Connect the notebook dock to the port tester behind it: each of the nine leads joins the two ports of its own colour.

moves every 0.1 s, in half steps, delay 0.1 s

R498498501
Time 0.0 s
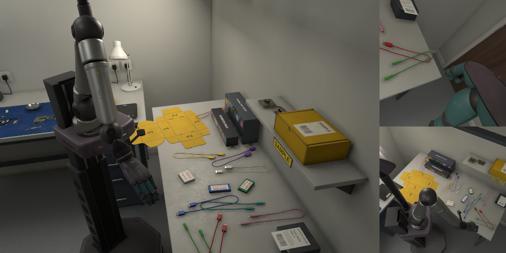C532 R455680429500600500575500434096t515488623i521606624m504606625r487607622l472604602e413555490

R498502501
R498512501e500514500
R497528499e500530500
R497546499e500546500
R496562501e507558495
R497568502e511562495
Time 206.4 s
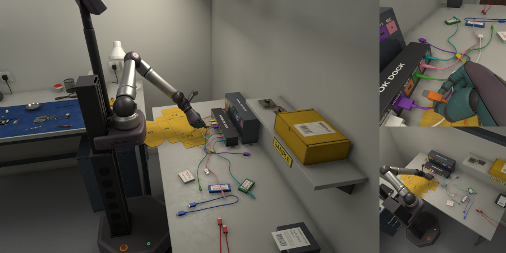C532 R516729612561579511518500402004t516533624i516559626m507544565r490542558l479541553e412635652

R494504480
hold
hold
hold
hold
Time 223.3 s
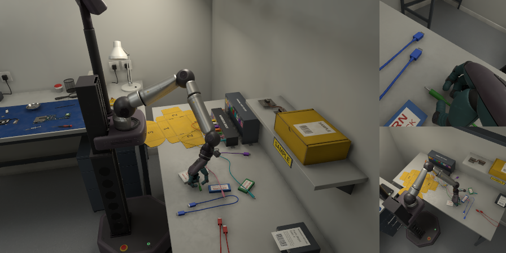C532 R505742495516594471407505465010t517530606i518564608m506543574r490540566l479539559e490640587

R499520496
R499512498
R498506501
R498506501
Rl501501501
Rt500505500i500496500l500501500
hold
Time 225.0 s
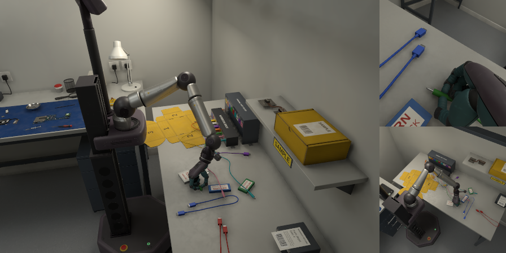C532 R505746495516595472407505465000t518536605i520556607m507543572r490540564l479539557e491643585

R497488499m500500497l500501498
R497480499m500500497r500500497l500500498
R497474499t502509496i502491495m500500497l500500498
R497474499t501505498i501495497m500500497r500501497l500501498
R498480501m500500497l500501498
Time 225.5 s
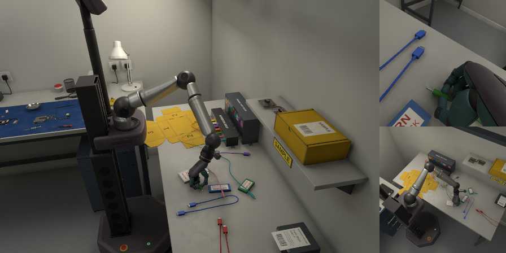C532 R505743495516594471407505465000t518536605i519556607m507544567r490540559l479540553e491642586

Rr500501498
Rm500501498r500501498l500501499
hold
hold
R500490507500498500500r500502499
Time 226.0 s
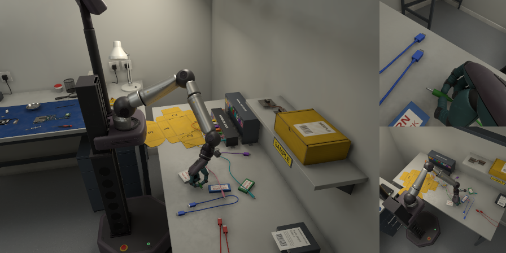C532 R505741495516594471407505465000t518536606i519556607m507544563r490541556l478542551e490640586

R502482518500494500500
R507464539500486500500
R514448559501480502500
R520428579501472502500
R523416593501468502500
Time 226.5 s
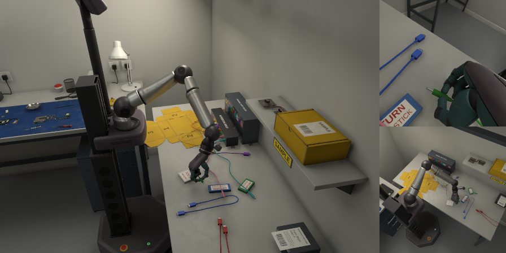C532 R507736501518594473409505458000t518536606i519556607m507545563r490543556l478542551e488636591

R524408602501464502500
R525406607499462503500
R526406608499462503500
R526406608499462503500t501506497i501494496
R526416613501462502500t502508496i502492495
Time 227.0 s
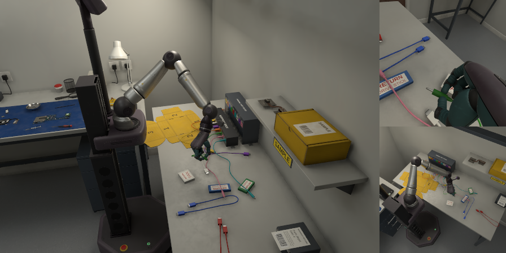C532 R512718521523595478422504437000t518536606i519556607m507545563r490543556l478542551e473622607

R528426614501460502500t502509496i502491495e408444546
R530446622501460502500t502511495i502490494e416456543
R532464628499460503500t501506497i501493496m500501499e425470539
R534480634499462503500t501505498i501494497
R535490636498462501500
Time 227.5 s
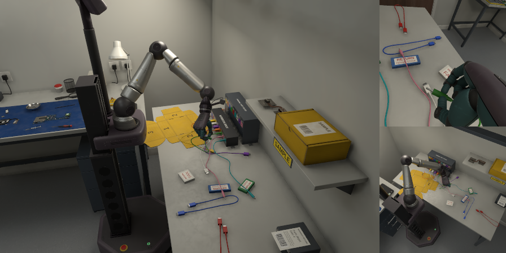C532 R518706545526595484442503419000t518536606i519556607m507545562r490543556l478542551e456612617

R536496638500462500500
R535498639500462500500
R536500640501460502500
R536500640499460503500
R537500639499460503500
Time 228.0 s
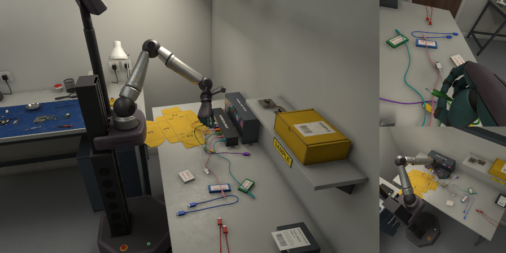C532 R526705573529595491464502407000t518536606i520556608m507546562r490543556l478542551e445611624

R536500640500462500500
R536500640500462500500
R536500640500462500500
R536502638499460503500
R536506638499460503500
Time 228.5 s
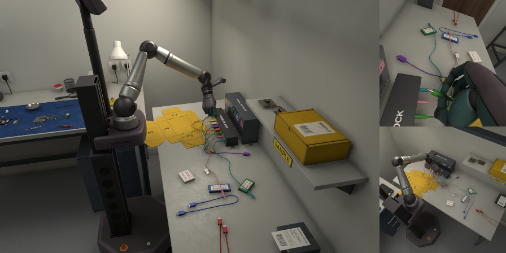C532 R533705601529596498490501401000t518536606i520556608m507546562r490543556l478542551e440614630

R536516633498462501500
R536526626500464500500
R539536609500468500500
R543542587500474500500
R545542559500482500500
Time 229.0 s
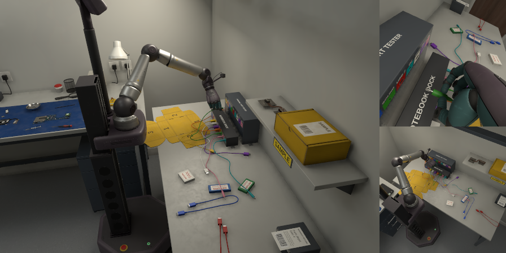C532 R541709627528596504514500401000t518536606i520556608m507546562r490543556l478542551e441621636

R542540537t502506498i500493496m500500501
R534530518t502505498i500494496
R525520507
R514510503
R506504498502500499500
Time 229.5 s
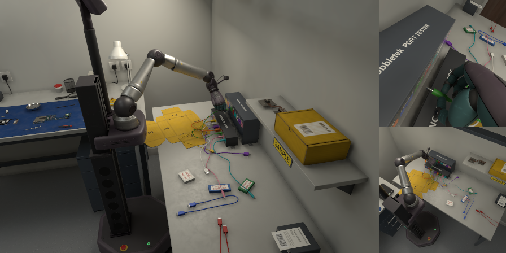C532 R548716633527596505520499402000t518536606i519556607m507545563r490543556l478542551e447629639

hold
R499498498
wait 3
R498498497
R498496497
hold
R498496497
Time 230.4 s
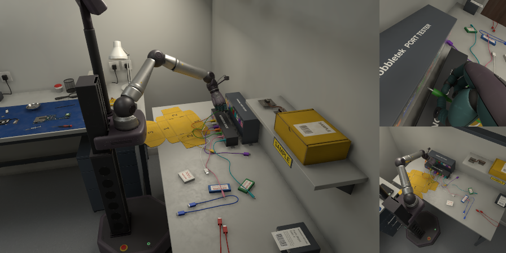C532 R549717633528596506520500402000t519536606i519556607m507546563r490543556l478542551e448630639

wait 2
R501498497500496500500
R503498498502490499500
R505498497502486499500
R505498497502486499500
R503498498
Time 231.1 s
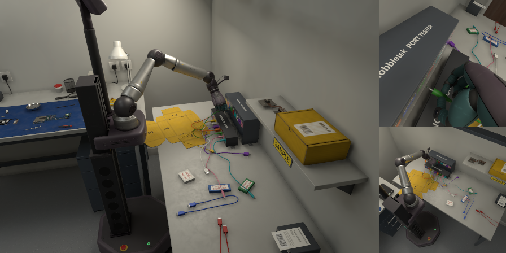C532 R549716633528596507524500403000t519536606i519556607m507546563r490543556l478542551e448629638

R501500497500494500500
hold
hold
R499498498
hold
hold
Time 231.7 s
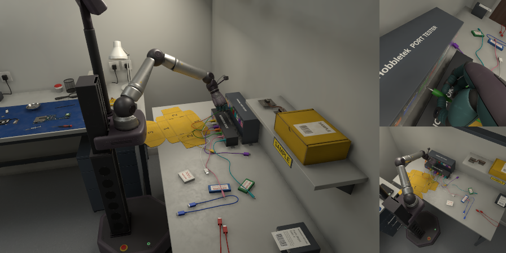C532 R550717633527596508529500404000t519536606i519556607m507546563r490543556l478542551e448628638

R502498499
R506498498
R509498499
R511498498
R512498499
R512498499
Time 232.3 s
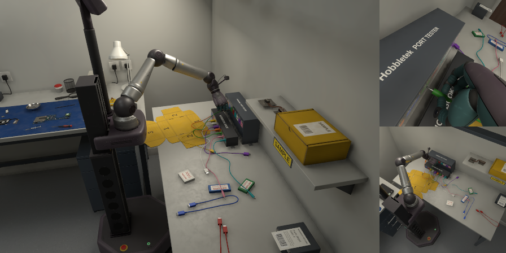C532 R551716634527596508528500404000t519536606i519556607m507546563r490543556l478542551e449628638

R510498500
R509498499t500506497
Rt501508497i502492495
Rt501509496i502491494
Rt502511495i502489493
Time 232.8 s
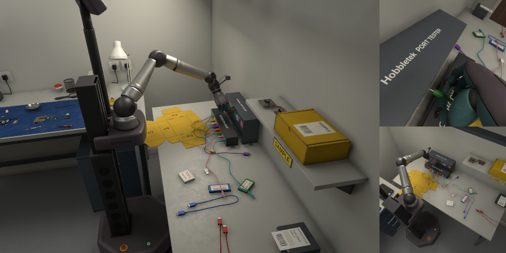C532 R553717634527596508528500404000t517536606i519556607m507546563r490543556l478542551e450630637

Rt502512494i502488492
Rt503513493i502486490
R502496503
Rt504515492i502484488
R503496501t505518489i504482486
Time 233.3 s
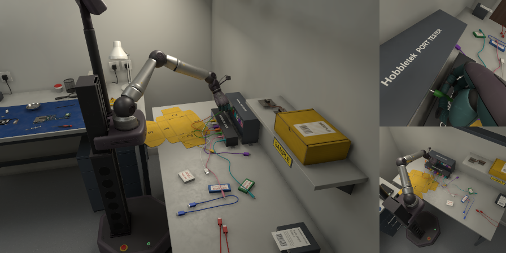C532 R553717634527596508528500404000t516536605i519556607m507546563r490543556l478542551e450630637

R506496501t505519489
R509496503t505520488i504480485
R512498504
R513498505
R518498505
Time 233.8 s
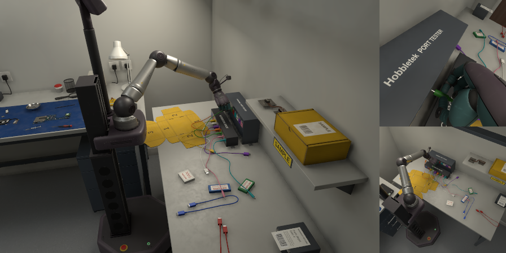C532 R554716634527596508528500404000t516537605i519556608m507546563r490543556l478542551e451630637

R521496505
R522496507
R523498509
R523498509
Rt505520488i504480486
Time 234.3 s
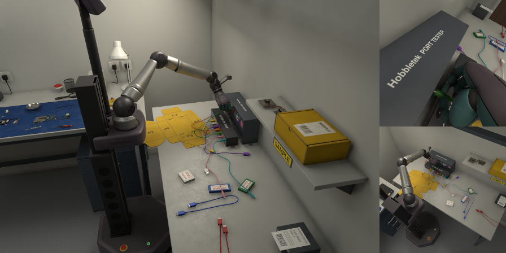C532 R555716634527596508528500404000t515537605i519556608m507546563r490543556l478542551e453632637

hold
hold
hold
R508498502
R504498499
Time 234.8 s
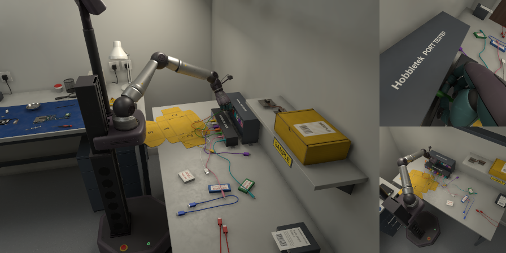C532 R556716635527596508527500404000t514537605i519556608m507546563r490543556l478542551e453632637

R499498498
R495498496t505515492i503484490
Rt501505497i501494497
R496498498t499499500i500501500
Rt499497501i500503500
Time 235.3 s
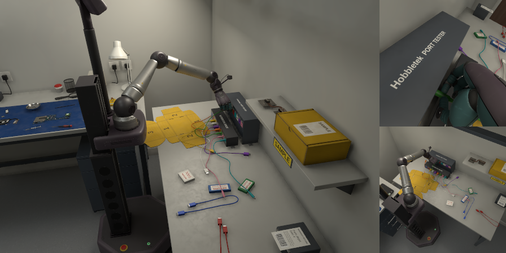C532 R555716635528596508528500404000t515537605i519556608m507546563r490543556l478542551e452631637

hold
Rt500498500i500501500
hold
R496492498t500500499
R493484497
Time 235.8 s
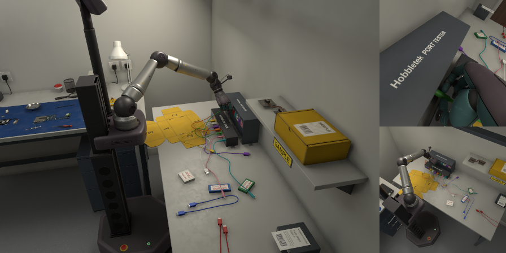C532 R555716635527596508528500404004t514533605i519559608m507546563r490543556l478542551e452631637

R485470496501504497500
R473460492501506497500t501501501i499502500m500499504r500499502l500500502
R454454490501512494500t502500501m500499506r500498506l501498505
R440456487501516494500t503500501m500500506r500498505l501497505
R440466487501516494500m500500506r500497504l501498505
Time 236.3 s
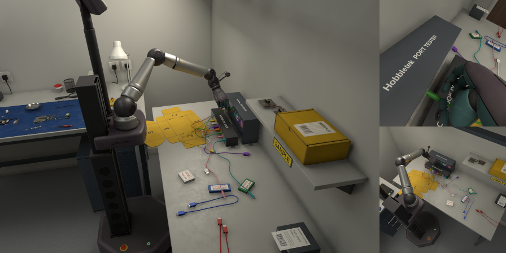C532 R551710634529595508525500403004t515534606i518561608m507544568r490541560l478541554e448627637

R450476491499514496500m500500502r500498503l500500503
R468484493501508497500m500500502r500499503l500500502
Rm500500502l500500502
Rr500500502
Rr500501502
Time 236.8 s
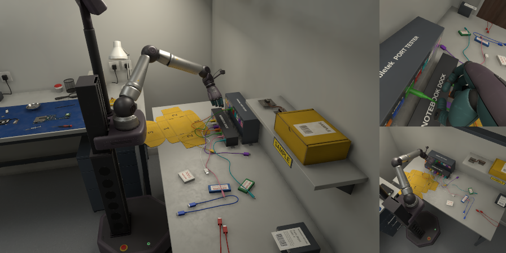C532 R543706633532595506518500402004t517534606i518561608m507544572r490539564l479539559e441622638

Rm499499501
hold
R498498497500502500500t500499500m500499501
R498500487500504500500m500500501
R496504473500508500500t501498500i500501499
R493508447499516503500
R490514422499522503500t500498500i500502500
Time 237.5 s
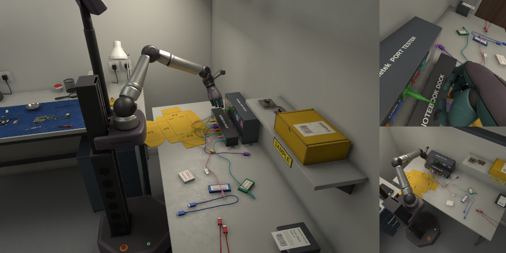C532 R543707631532595505515500401005t517532606i518561608m506543574r490540566l479539559e441622637

R489518396501532504500
R487522375501538504500t500498500i500502500
R487524364501542504500
R485526358500542507500e550502473
R485528358502542506500t500499500e555504470
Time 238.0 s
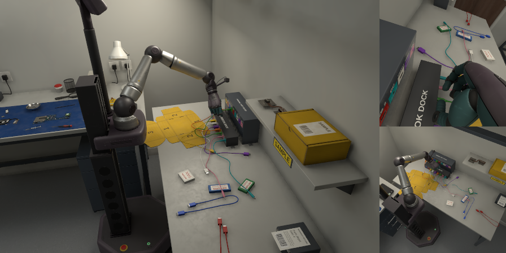C532 R541711609530595498493500400009t518530606i518564608m506544574r490540566l479540559e445622635

R486528357502542506500e558506465
R485528355502544506500
R485526355502544506500
R485526355502544506500
R485526355501542504500
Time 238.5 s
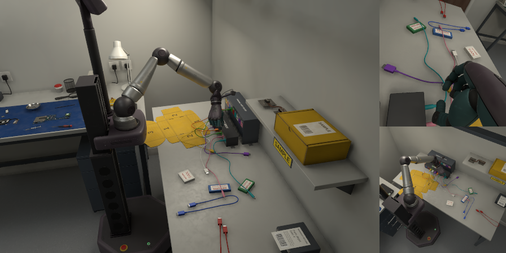C532 R539717581524597491465500406009t518530606i518564607m506544574r490540566l479540559e457624628

R485526355501544504500
R484526356503544505500
R486528357503544505500
R486528357503542505500
R485528355503542505500
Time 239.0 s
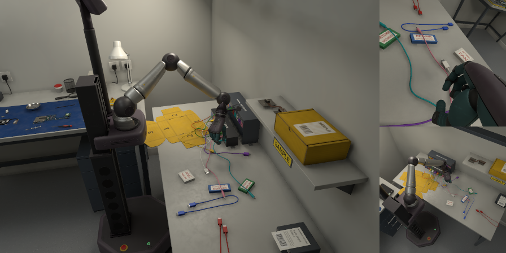C532 R536722553517598487439500421009t518529606i518564607m506544574r490540566l479539559e471628618

R485526355505542504500
R485528355505544504500
R485528355504544502500
R485528355504544502500
R485528355504542502500
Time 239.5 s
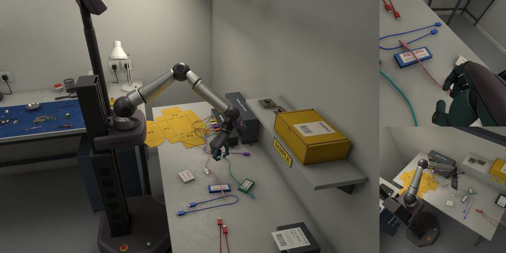C532 R534728525510598485419500442009t518529606i518564607m506544574r490540566l479540559e485636600

R485526355504542502500
R485526358506542501500
R485524369506538501500
R486522384506534501500
R488518411503526501500
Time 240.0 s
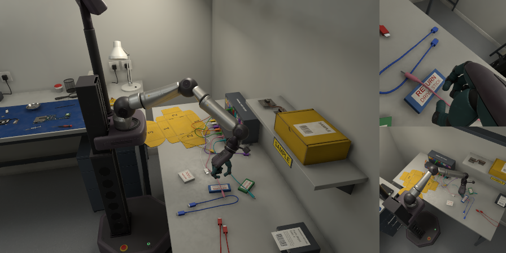C532 R531733498504599487406500467009t518529606i518564607m506544574r490540566l479540559e494647575

R491512438503518501500
R493506466502510499500
hold
R497500495
hold
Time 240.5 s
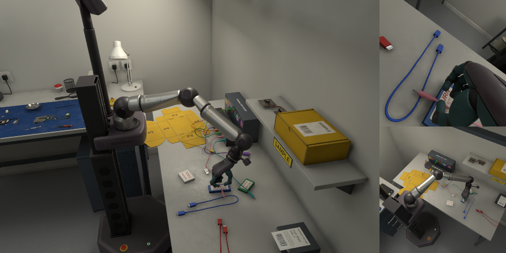C532 R530735488503599488403500477009t518529606i518564607m506544574r490540566l479540559e495654561

hold
hold
R498498501
R499498503
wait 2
R499506496
R502514489
R502526479
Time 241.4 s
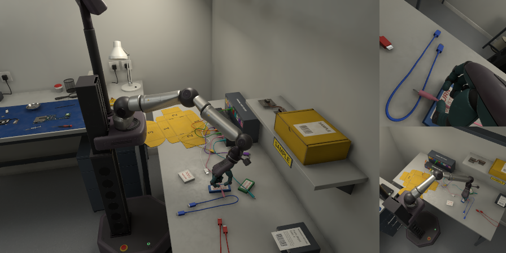C532 R530736487503599488403500477009t518529606i518564607m506544574r490540566l479540559e495654560

R505534475
R502538479
R501536487
R499528496500500500500
R499520498
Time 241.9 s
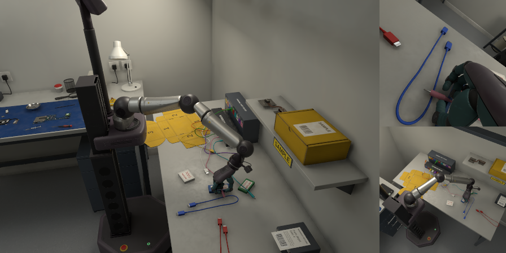C532 R531742484503599488403500477009t518529606i518564607m506544574r490540566l479540559e495661555

hold
hold
hold
Rt500505500i500495500
hold
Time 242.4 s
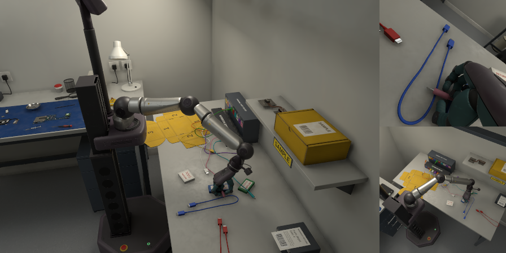C532 R531744483503599488403500477009t518530606i518564607m506544574r490540566l479540559e495663554

Ri500495500
Ri501495500
Rt500501500i501495500
Rt500498500i500499500
Rt501503498i501496497m500500499r500500499l500500499
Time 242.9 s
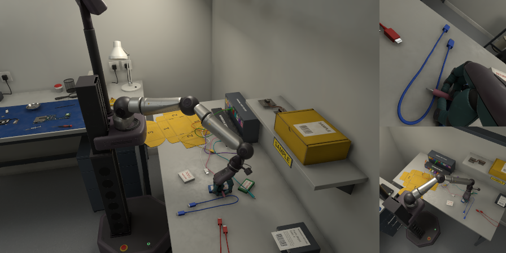C532 R531744483503599488403500477002t518534606i519557608m506544574r490540566l479540559e495663554

Rt501510495i501491494m500500497r500500497l500500497
Rt502514492i503487492l501500497
R498494501i502489493m500500497r500500497
R498488501t502514493i503487493m500500497r500500497l501501498
R498480501t501513494m500500497l500500498
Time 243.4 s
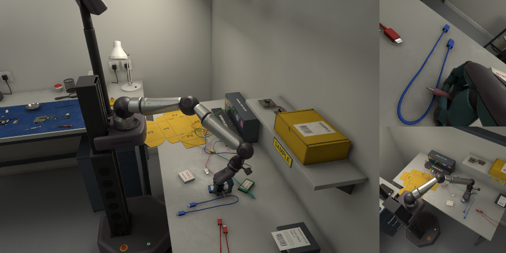C532 R531744483503599488403500477000t518536604i521555607m506544571r491540562l479540556e495663554

R498476501m500500497r500500497l500500498
R496476501t502513494m500500497r500500497l500500498
R497478499
R497482499m500500497r499501498l500501498
hold
